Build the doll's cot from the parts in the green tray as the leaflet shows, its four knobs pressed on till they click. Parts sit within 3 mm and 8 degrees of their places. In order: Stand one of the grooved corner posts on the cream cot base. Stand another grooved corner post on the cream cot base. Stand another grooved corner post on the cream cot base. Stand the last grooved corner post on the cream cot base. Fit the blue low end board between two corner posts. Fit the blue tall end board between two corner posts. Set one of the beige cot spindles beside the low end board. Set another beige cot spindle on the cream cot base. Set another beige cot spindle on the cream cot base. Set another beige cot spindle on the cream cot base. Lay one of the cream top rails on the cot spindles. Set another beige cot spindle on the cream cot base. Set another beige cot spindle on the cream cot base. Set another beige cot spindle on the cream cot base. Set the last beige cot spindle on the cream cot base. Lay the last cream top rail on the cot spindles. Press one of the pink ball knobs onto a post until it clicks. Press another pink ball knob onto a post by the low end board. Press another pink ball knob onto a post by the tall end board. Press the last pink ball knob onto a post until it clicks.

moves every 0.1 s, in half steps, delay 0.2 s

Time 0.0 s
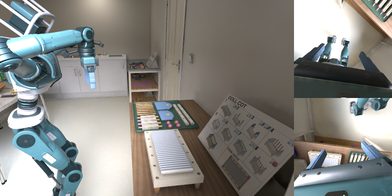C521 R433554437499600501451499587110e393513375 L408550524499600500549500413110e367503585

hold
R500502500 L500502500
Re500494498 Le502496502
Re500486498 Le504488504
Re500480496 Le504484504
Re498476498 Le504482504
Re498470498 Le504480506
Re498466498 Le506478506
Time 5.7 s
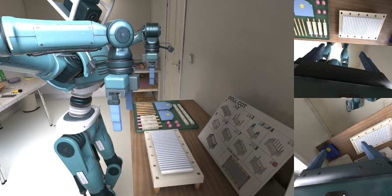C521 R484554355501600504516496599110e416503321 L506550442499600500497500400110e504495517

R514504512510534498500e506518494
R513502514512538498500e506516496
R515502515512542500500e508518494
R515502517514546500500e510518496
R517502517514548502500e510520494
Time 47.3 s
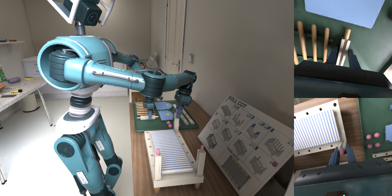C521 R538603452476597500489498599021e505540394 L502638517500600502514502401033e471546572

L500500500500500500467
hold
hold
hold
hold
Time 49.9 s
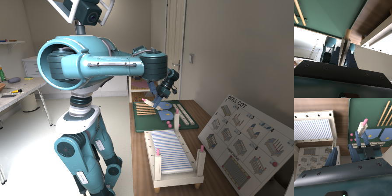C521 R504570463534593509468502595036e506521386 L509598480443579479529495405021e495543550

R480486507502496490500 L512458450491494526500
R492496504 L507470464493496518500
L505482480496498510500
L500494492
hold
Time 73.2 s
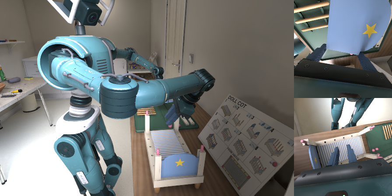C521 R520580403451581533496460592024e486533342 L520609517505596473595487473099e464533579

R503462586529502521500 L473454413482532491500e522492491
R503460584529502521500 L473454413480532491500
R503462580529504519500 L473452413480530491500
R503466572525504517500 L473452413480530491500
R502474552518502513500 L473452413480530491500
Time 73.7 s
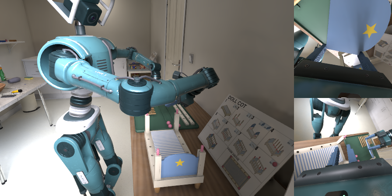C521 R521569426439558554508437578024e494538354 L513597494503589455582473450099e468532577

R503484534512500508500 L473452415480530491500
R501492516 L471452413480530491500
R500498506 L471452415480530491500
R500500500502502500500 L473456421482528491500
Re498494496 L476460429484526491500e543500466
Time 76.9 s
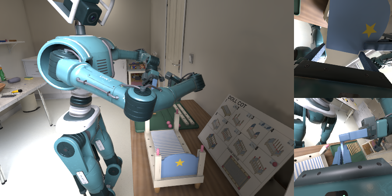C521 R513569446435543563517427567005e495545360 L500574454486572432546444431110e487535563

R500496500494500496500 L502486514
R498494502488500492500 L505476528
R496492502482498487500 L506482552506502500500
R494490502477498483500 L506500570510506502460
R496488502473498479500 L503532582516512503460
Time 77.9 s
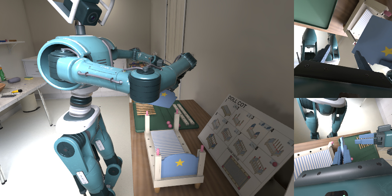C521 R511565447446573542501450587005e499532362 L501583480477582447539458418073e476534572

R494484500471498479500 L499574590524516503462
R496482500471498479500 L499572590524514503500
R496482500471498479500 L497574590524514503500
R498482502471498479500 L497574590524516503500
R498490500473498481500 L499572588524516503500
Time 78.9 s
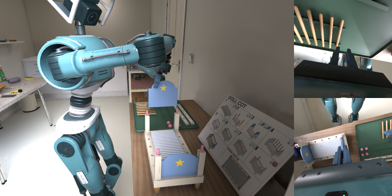C521 R508562448474596499488498599005e503511376 L500624528462592493515499401022e470540575

L500522500
L500508500500500500500
hold
hold
hold
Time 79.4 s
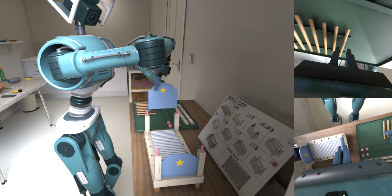C521 R508563448474596499488498599005e503512376 L500630529462592496514501401022e471542573

R500508500 L498510500
R498518500 L498520500e506502496
R496524498500500498500 L498526500500502500500
R496524498 L502522500
R494522500502500496500e498500492 L500520500
R494520500502500494500e498498494 L500518502
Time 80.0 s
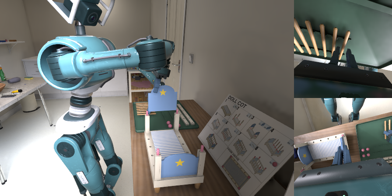C521 R508567447474597499488498599005e503513376 L499634529462592496513501401022e472543573

R496512500 L500512500
R498504500500500498500
hold
hold
L500498500500500500478
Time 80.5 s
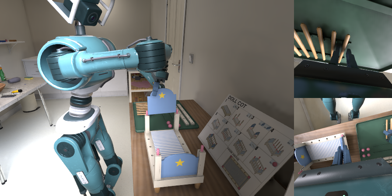C521 R507570447477597500488497599005e503514375 L499637529462592496513501401022e473544571

hold
L500500500
hold
hold
hold
hold
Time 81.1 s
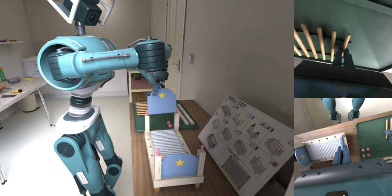C521 R507570447477597500488497599005e503514375 L499637529462592496513501401008e473544572

hold
R500502500
R500504502
R500508502
R500510500
R500510500
R500510500
R500510500
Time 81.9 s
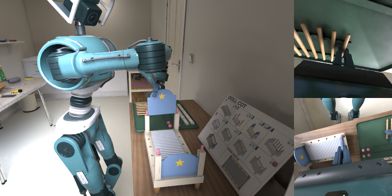C521 R507572448477597500488497599005e503514375 L499637529462592496513501401008e473544571

R500510500
hold
hold
hold
hold
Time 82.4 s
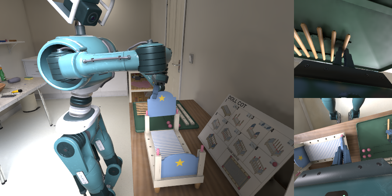C521 R507574448477597500488497599005e504516375 L499637529462592496513501401008e473544571

hold
R504510500498500504500
R506524500498500506500
R506536500
R504544500500500502500
R502556500
R500562500
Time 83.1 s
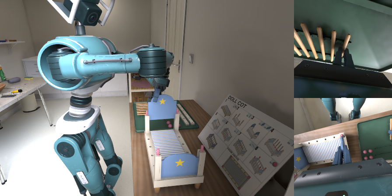C521 R508581448474597499488498599005e504520376 L499637529462592496513501401008e473544572

R500562500
R500556500
R500544500
R500530500
R500514500
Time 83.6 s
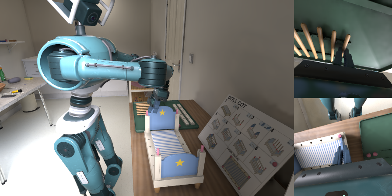C521 R508596448474596499488498599005e505528377 L499637529462592496513501401008e473544572

hold
hold
R500502500500500500519
hold
hold
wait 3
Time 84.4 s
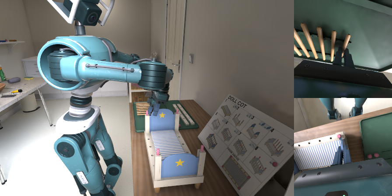C521 R508598448474596499488498599011e505529378 L499637529462592496513501401008e473544571

hold
hold
R500488500 L500490500
R500468500 L500468500
R502446500502500498500 L504446490498496504500
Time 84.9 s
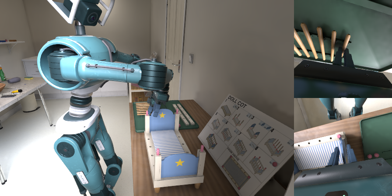C521 R508598448474596499488498599024e505529378 L499637529462592496513501401008e473544572

R502430500504502496500 L513428472494490510500
R506430502510506490500e493456474 L522426451491484518500
R512444502521510485500 L528432433489478524500
R516454503527512479500 L535438423487474526500
R518458503527514477500 L537440421485474525500
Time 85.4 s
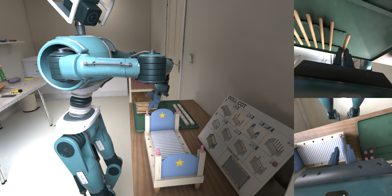C521 R508584448477597503490495599024e504521374 L502623524457590490520499402008e474541572

R518458503527514477500 L537438421485474525500
R518456503529514477500 L535438421485474527500e543500460
R518456503529514477500 L537438419485474527500
R518456501527514477500 L537440419485474525500
R518456501527514477500 L537440421485474525500
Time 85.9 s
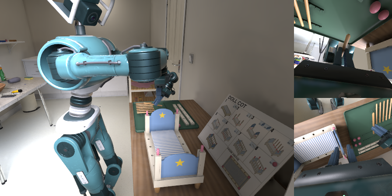C521 R513572448500596528499472596024e498517360 L511606503442575467543494410008e486542562

R518454503529514477500 L539438423487474526500
R516454501527514477500 L541438421487472526500
R516458501525514479500 L539438421485472525500
R514464500521510483500 L539440425485474525500
R510474500516508487500 L539442429487476526500
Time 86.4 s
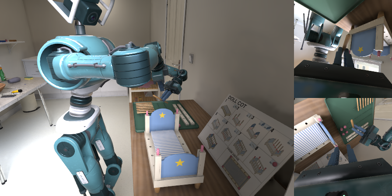C521 R518559448527582550503447585024e490517347 L523588480437552442567498426008e496543549

R506486500510504492500 L532452439489480520500e519498469
R502494500 L522466457492484514500
L513480476494490508500
hold
hold
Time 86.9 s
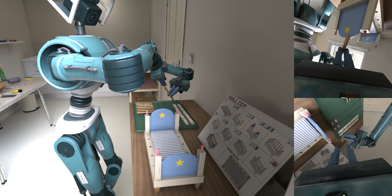C521 R520554448536574557502438579024e488518344 L531576465441535427579504439008e500544542

hold
hold
L500500500
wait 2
R508514510
R513530520498502498500
R517538527
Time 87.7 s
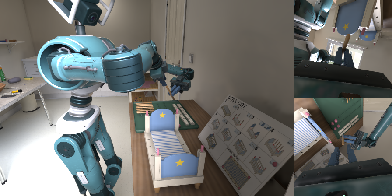C521 R521555449536574557502439579024e488519345 L531575464442534426579504439008e500544542

R519536527
R517530523
R511524518e511508514
R508514510e508500512
hold
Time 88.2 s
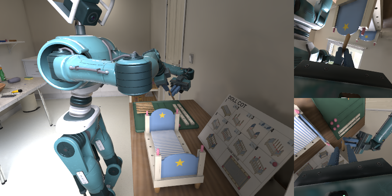C521 R525563455537574556503439579024e493523350 L531575464442534426579504439008e500544542

hold
hold
R500500500500500500476
hold
hold
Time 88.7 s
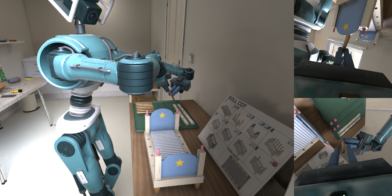C521 R525564456537574556503439579024e494523352 L531575464442534426579504439008e500543542

hold
L500500500500500500518
hold
hold
hold
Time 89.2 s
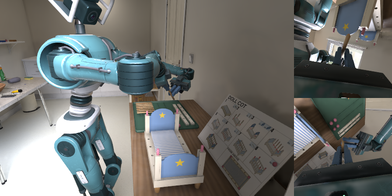C521 R525564456537574556503439579008e494523352 L531575464442534426579504439015e500543542

R500500496 L502500502
R507496480496500504500 L511494514
R514494456490500508500 L519488531
R525494429482500513500 L518496551502506496500
R531496407475502517500 L508510566506512490496
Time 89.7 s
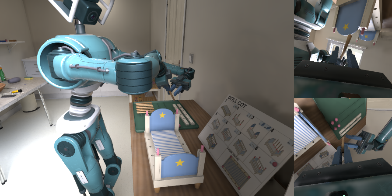C521 R526564453536576554504441581008e493522351 L533575466442534426580504439026e500543541

R536506393473502521500 L485532574511518482500
R536518391471500521500 L463550575513522476500
R536528391471500521500 L453560574513524474500
R536534391471502521500 L453562574513526476500
R536538391471502521500 L453562574515526477500
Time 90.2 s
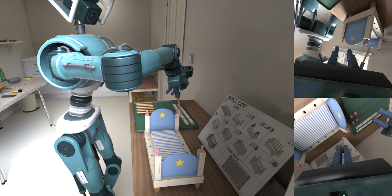C521 R535565427522591536511461592008e487518343 L529582484438548438570498429026e498541547

R536540391469500519500 L455560574515526477500
R534542393469500519500 L455558574513524474500
R532546399471500517500 L455560574513524474500
R525562425480500513500 L457560575513526474500
R516576455488500508500 L457558575515526477500e461488541
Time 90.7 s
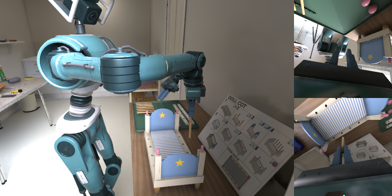C521 R544576399504599511516488598008e487519342 L517598504439568459552494415022e488541559

R507568478494502504500e506518508 L457558575515524477500
R502546494 L459558575513524474500
R500520502 L459558575513524474500
R500510502 L459558573513524476500
L464560565513522478500
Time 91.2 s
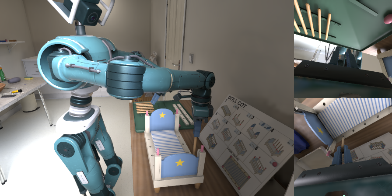C521 R547592390499600503517497598008e489524344 L505615526452586483527496404022e474539573

R500500500 L470560555511520482500
L483552531506512488500
L494540512
L500522500
hold
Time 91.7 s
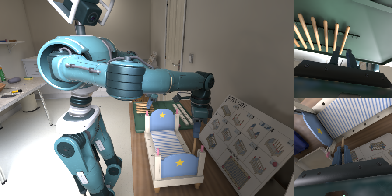C521 R547592390499600503517497598008e489524344 L498628537462593496513501401022e466539577

hold
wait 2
R500508500 L500510502
R500516500 L500520502
R500518500 L500526500
R502518500 L500524500
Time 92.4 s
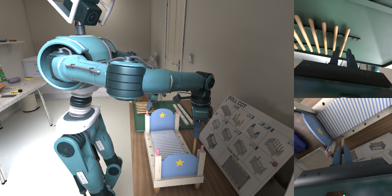C521 R547593390499600503517497598008e489524344 L498631537462593496513501401022e467541576

R500522500 L500522500
R500526500 L500518500
R500526500 L500510500
R500524500
R500516500
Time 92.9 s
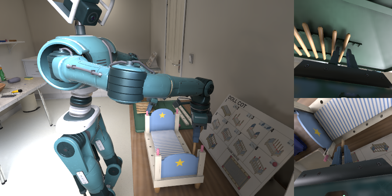C521 R547598390499600503518497598008e489527345 L498637537462592496513501401022e469543574

hold
hold
L500500500500500502478
hold
hold
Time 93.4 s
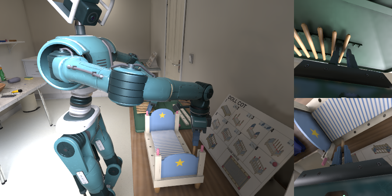C521 R547601390499600503517497598008e489528346 L498637537462592496513501401022e469544574

hold
hold
hold
hold
hold
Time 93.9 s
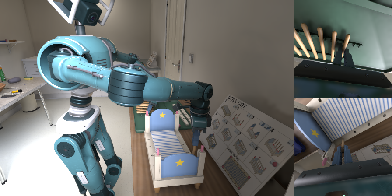C521 R547601390499600503517497598008e489528346 L498637537461592496513501401008e469544574

hold
hold
R500502500500500500517
hold
hold
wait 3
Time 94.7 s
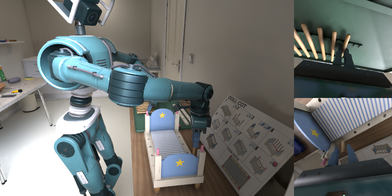C521 R547602390499600503517497598025e489528346 L498637537461592496513501401008e469544574

R500488500 L500490500
R500468500 L500468500
R498446506 L504444490496496502500
R494430514502504498500 L513428470490492506500e500476506
R483428535508510494500 L524424449484486511500e518480495
